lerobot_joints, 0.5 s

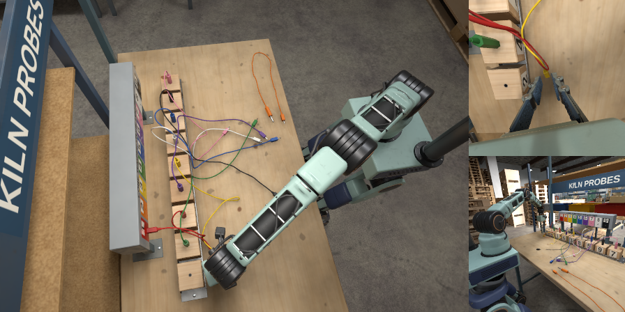R joints -32 64 0 49 -3 68 112, 604 344 77, 2 -6 -100, -98 -21 0, 26. Torso joints 383. Base. Camera 614 405 1008, -11 -40 -91, -98 17 4
{"j1.pos": -32.4, "j2.pos": 64.3, "j3.pos": -0.2, "j4.pos": 49.0, "j5.pos": -3.4, "j6.pos": 67.8, "j7.pos": 111.6, "grip.pos": 19, "t1.pos": 383.3, "forward.pos": 0.0, "left.pos": 0.0, "turn_left.pos": 0.0}

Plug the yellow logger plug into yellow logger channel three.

{"j1.pos": -31.0, "j2.pos": 66.8, "j3.pos": 2.0, "j4.pos": 50.0, "j5.pos": -4.9, "j6.pos": 64.1, "j7.pos": 111.7, "grip.pos": 18, "t1.pos": 383.0, "forward.pos": -0.2, "left.pos": 0.0, "turn_left.pos": 0.0}
